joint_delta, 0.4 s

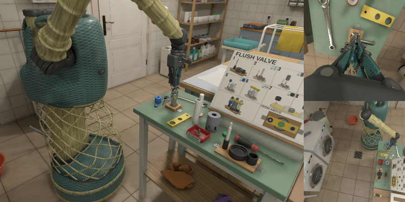R joints 140 9 46 112 137 52 91, 606 75 161, -1 1 -100, -42 -91 0, 8. Torso joints 515. Camera 880 -894 587, -33 81 -48, 92 40 3

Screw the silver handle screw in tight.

R568409410486654435887498
